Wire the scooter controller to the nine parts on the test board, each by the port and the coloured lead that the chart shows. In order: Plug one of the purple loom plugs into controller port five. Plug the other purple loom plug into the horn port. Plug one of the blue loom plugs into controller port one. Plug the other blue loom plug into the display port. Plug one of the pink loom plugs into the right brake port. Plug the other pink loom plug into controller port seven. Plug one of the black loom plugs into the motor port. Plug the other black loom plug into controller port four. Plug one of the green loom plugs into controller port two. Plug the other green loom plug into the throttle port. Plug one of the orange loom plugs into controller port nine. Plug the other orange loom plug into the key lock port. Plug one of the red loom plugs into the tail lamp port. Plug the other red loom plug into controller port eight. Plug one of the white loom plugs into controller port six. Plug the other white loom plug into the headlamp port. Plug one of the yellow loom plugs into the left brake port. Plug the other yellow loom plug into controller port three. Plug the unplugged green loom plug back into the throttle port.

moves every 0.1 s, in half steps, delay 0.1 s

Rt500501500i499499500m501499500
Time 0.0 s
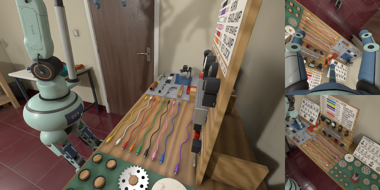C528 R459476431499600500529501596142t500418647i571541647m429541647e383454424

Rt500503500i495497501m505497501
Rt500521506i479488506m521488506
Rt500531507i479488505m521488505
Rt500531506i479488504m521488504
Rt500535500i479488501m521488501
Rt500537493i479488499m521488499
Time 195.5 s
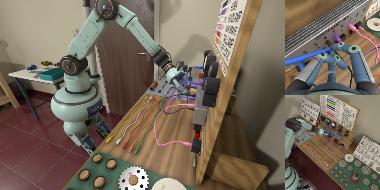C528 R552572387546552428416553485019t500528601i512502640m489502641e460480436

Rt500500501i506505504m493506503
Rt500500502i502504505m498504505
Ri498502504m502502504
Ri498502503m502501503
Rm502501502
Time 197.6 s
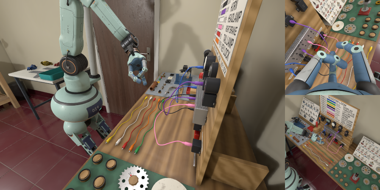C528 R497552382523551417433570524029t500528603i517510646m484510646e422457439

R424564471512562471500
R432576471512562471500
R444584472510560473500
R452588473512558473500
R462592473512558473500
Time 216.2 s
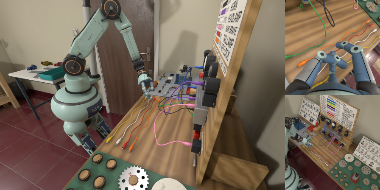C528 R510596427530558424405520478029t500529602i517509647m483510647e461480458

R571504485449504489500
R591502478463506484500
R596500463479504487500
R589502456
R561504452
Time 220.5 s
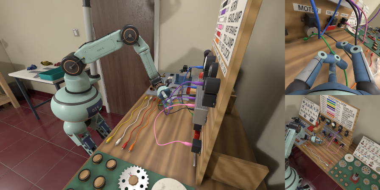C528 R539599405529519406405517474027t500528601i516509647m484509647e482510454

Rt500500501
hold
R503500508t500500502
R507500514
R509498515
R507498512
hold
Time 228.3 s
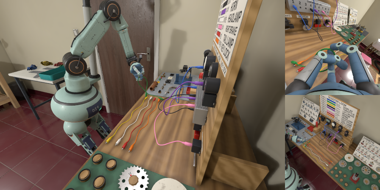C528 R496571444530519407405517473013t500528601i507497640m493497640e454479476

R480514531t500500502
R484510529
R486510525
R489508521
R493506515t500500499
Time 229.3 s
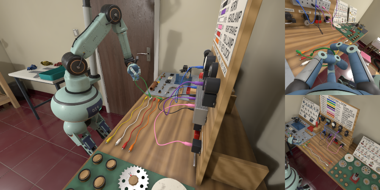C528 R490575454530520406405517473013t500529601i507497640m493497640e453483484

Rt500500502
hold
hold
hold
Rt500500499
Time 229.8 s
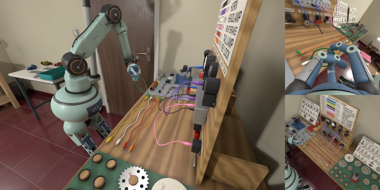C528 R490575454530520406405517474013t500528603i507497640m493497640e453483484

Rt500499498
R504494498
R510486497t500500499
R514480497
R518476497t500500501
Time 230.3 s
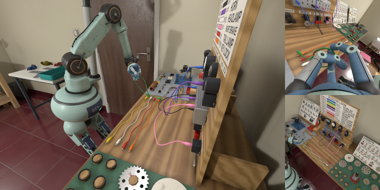C528 R491574454529520406405517474013t500528601i507497640m493497640e452482483

R524470496
R530466494t500500502
R540460493
R550454493
R559448490t500500499
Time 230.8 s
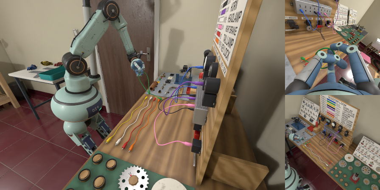C528 R498565453529520406405517474013t500528603i507497640m493497640e451478477

R567448489t500500498
R577448489
R587448486
R591454482
R591464480t500500501
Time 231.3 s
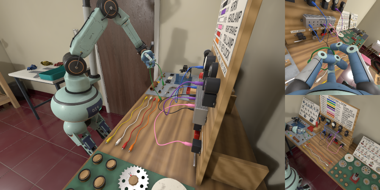C528 R518550449528520406405517475013t500528601i507497640m493497640e452476471

R589472478498496498500
R589478476
R581486478t500500501
R575492481
R565496482t500500499
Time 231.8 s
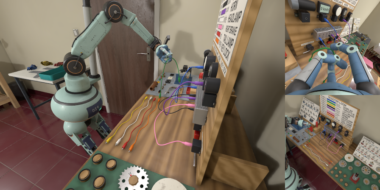C528 R541543443529520406405517474013t500528602i507497640m493497640e460482468

R553500484t500500498
R541504485
R533504488
R527504490t500500501
R522502493
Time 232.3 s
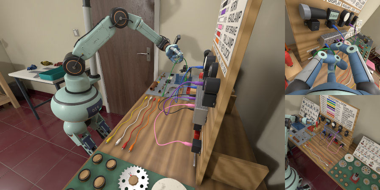C528 R555543438529519406405517474013t500528600i507497640m493497640e467489466

R514502495t500500502
hold
hold
hold
Rt500500499
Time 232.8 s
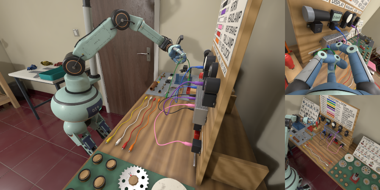C528 R558543437529519406405517474013t500528603i507497640m493497640e468491466

Rt500500498
hold
hold
hold
Rt500500501
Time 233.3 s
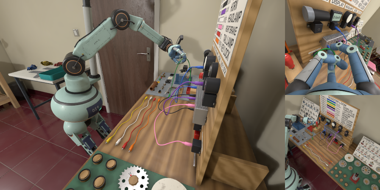C528 R558543437530519406405517473013t500528601i507497640m493497640e468491466

Rt500500502
hold
hold
hold
Rt500500499
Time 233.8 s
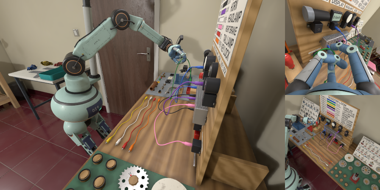C528 R558543437530519406405517473013t500528603i507497640m493497640e468491466

Rt500500498
hold
hold
hold
Rt500500501
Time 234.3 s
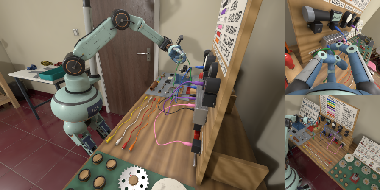C528 R558543437530519406405517473013t500528601i507497640m493497640e468491466

Rt500500502
hold
hold
hold
Rt500500499
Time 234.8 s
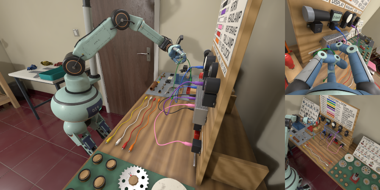C528 R558543437530519406405517473013t500528603i507497640m493497640e468491466

Rt500500498
hold
hold
R506502498
R516504495t500500501
R520506493t500500502
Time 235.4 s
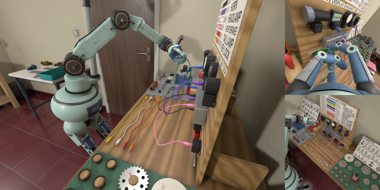C528 R559543437530519406405517473013t500528601i507497640m493497640e469491466

R518510493
R514518493
R510524493
R500528494t500500499
R485526493t500500498
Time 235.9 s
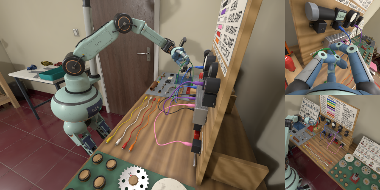C528 R563547435529519406405517474013t500528603i507497640m493497640e472496466

R463522492
R443516492
R433516493
R429520491t500500501
R427528489t500500502
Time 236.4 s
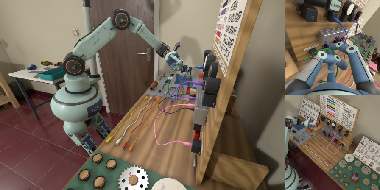C528 R552553433530519407405517473013t500528601i507497640m493497640e468490465

R429534489
R431544489
R435556486
R441566490t500500499
R445572494t500500498
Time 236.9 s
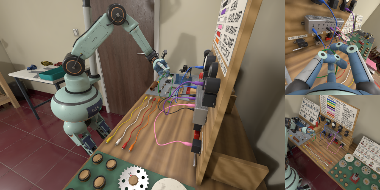C528 R533564430531519407406517472013t500528603i507497640m493497640e464485464

R450572499502504502500
R452568503
R453558509
R447550514500500500500t500500501
R449544514t500500502
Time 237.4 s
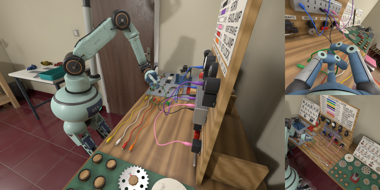C528 R519582430530519406405517473013t500528601i507497640m493497640e468492468

R453540513
R461536511
R467534510
R472530508t500500498
R478526505
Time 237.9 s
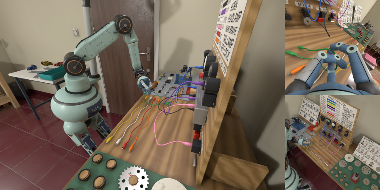C528 R507593434530519407405517473013t500528603i507497640m493497640e470498475

R482522505
R484520505
R486516505
R490514503t500500501
R494508502t500500502
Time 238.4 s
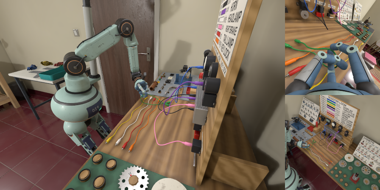C528 R502599435530519407405517473013t500528601i507497640m493497640e472502478

R498504500
hold
hold
R498502496t500500499
R495502488t500500498
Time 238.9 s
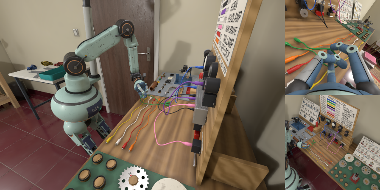C528 R502600436530519407405517473013t500528603i507497640m493497640e472503479

R495504478
R494508472
R492512466
R489512461t500500501
R493512462t500500502
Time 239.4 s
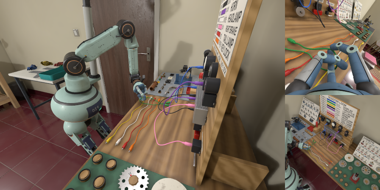C528 R500602429530519407405517473013t500528601i507497640m493497640e474504475

R496512468
R499508478
R499504486
R500502494t500500499
Rt500500498
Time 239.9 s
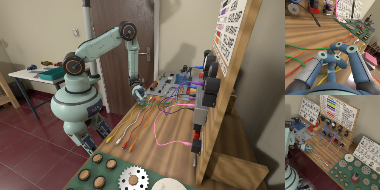C528 R499604422530519407405517473013t500528603i507497640m493497640e476506470

hold
hold
hold
Rt500500501i504510506m495509506
Rt500500502i509513507m490512507
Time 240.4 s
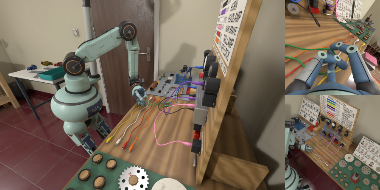C528 R499604422530519407405517473013t500528601i507497640m493497640e477506470

hold
hold
hold
Rt500500499m499501500
Rt500500498i501500500
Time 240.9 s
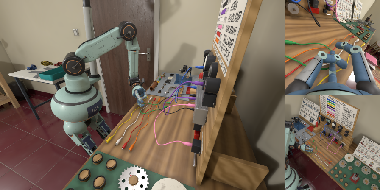C528 R499604422530519407405517473028t500528603i516510647m484509647e477506470

hold
hold
hold
Rt500500501
Rt500500502
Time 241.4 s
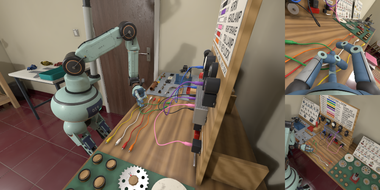C528 R499604422530519407405517473028t500528601i517510647m484509647e477506470

R500500502
R505500510
R509498519
R514490533
R517482545
R517470545
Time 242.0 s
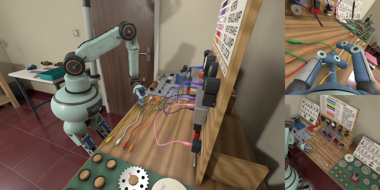C528 R501604426530519407405517473029t500529603i517510647m484509647e475505473

R515460537
R510464525
R505474514
R503486508
hold
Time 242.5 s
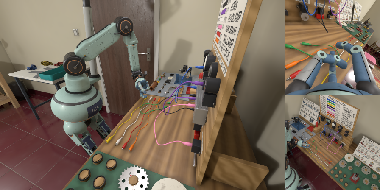C528 R504595435530519407405517473028t500528603i517510647m484509647e470499476

hold
hold
R502520502
R506542504504500504500
R510552503521500517500
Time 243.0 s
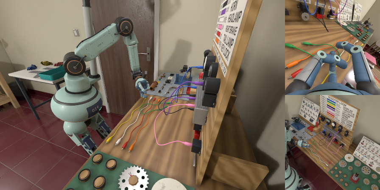C528 R504598435530520407405517473028t500528603i517510647m484509647e471500477

R508552503538498527500
R498538496548496531500
R487522489552496531500
R477506484556494526500
R472494478558492522500
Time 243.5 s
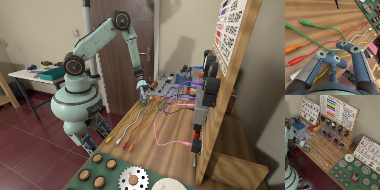C528 R504609434522559423403503474029t500528603i517510647m484509647e468492468

R468484476561490516500
R470478478563490510500
R481474481556488502500
R497474484552488492500
R519482485551486484500
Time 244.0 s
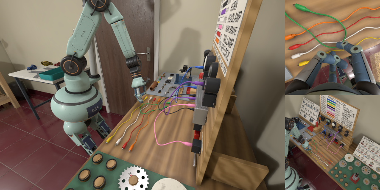C528 R497605430522592467406511467029t500528603i517510647m484509647e449470446

R533490486551484481500
R531496488541484481500
R525498488527488482500
R521500491519492483500
R519500489519492483500
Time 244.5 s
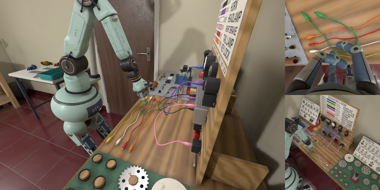C528 R504603427539592505415538464029t500528603i517510647m484509647e443467433

R523502488523488480500
R535504484530484468500
R551504477529484462500
R564508472522488466500
R568514473512492477500
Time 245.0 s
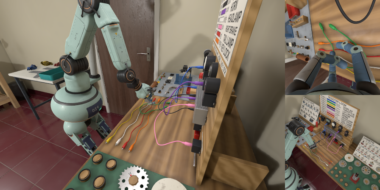C528 R515604423558576530433566466029t500528603i517510647m484509647e449474421

R557518482505498488500
R535516490
R516508495
hold
hold
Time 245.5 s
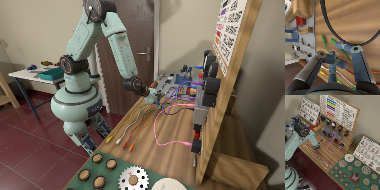C528 R525607420563569534439572467029t500529603i517510647m484509647e457483415

hold
hold
R515508511500498500500
R529516520
R531524520500498500500
R525528514500498500500
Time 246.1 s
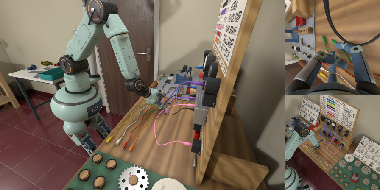C528 R529609422563569535439572467029t500528603i517510647m484509647e459485416

R513526507
R504524504
R500520500
R500516500
R500510498
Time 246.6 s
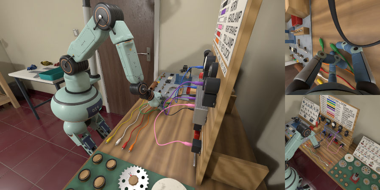C528 R532616424563569535439572466029t500528603i517509647m484509647e464491415

R500506500i501503501m500502501
Ri501506501m500505501
Ri502509502m500508502
Ri502511503m499510502
R500508500i502513503m499512502
R500512500i503514503m499513502
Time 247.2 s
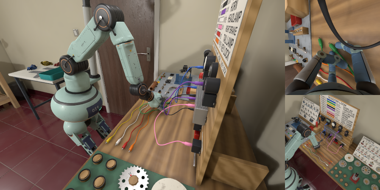C528 R532616424563569535440572466027t500528603i516508646m484508646e464491415

hold
Ri501502501m500502501
Ri501503501
Ri502504501m499504501
Ri502508502m499508501
Ri490501501m510501500
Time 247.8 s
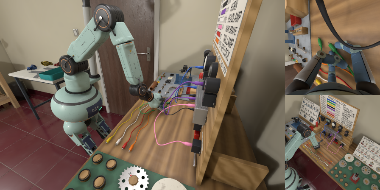C528 R532616424563569535440572466026t500528603i516506646m484506646e465492415

Ri482495492m518494492
Ri483495492
Ri489499494m512498494
Ri490502495m512501495
Ri490503496m511502496
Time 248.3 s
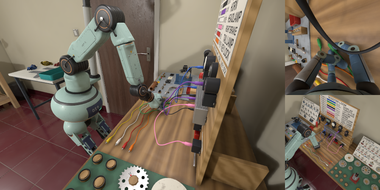C528 R532617424563569535439572466019t500528603i512502644m488502645e465492415

Rt500500499
hold
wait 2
Ri481494488m519493488
Rm519494488
Rt500500501
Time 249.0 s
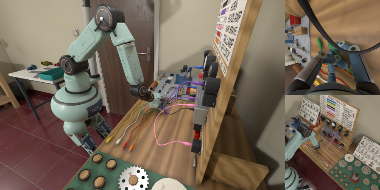C528 R532617424563569535439572466019t500528602i512502644m489502644e465492415

Ri482497490m518497490
hold
hold
Rt500500499
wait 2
R492488499
